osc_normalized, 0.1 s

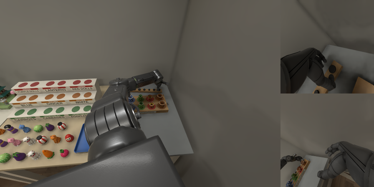R 309 -3 148, -8 99 -14, 97 4 -25, 55, tips 12 6 104, 20 73 106, 6 73 105, -9 34 55, -18 32 50. L 467 656 35, 0 -1 -100, -67 -74 1, 25, tips 13 -11 93, 14 -61 91, 5 -37 62, -8 -34 55, -18 -33 50. Base. Head 69 44. Camera 81 79 626, 26 67 -69, 93 -36 0

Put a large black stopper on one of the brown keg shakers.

[0.000, 0.000, 0.000, 0.000, 0.000, 0.000, -0.36, 0.000, 0.000, 0.000, 0.000, 0.000, 0.000, 0.000, 0.000, 0.000, 0.000, 0.000, 0.000, 0.000, 0.000, 0.000, 0.000, 0.000, 0.000, 0.000, 0.000, 0.000, 0.39, 0.000, 0.000, 0.000, 0.000, 0.000, 0.000, 0.000, -0.003, 0.007, 0.000, 0.000, 0.000, 0.000, 0.000, 0.000, 0.000, 0.000, 0.000, 0.000, 0.000]
